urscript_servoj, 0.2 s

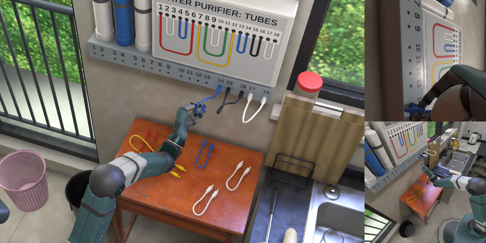R joints 11 25 112 -76 -35, 716 -130 382, 86 -51 -3, 28 41 87, 2, tips 15 33 124, 16 56 125, 7 45 63. Torso joints 513. Base. Camera -333 -455 1649, 59 22 -78, 40 -91 4
servoj([0.1853, 0.4311, 1.9473, -1.3275, -0.6063])
rq_move(249)
set_thumb([0.015, 0.033, 0.124])
set_index([0.016, 0.056, 0.125])
set_middle([0.007, 0.045, 0.063])
set_torso([0.513])
set_base([0.000, 0.000, 0.0000])

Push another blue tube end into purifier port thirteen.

servoj([0.1717, 0.5261, 1.8629, -1.5162, -0.6125])
rq_move(255)
set_thumb([0.018, 0.058, 0.114])
set_index([0.021, 0.033, 0.114])
set_base([0.000, 0.000, -0.0003])
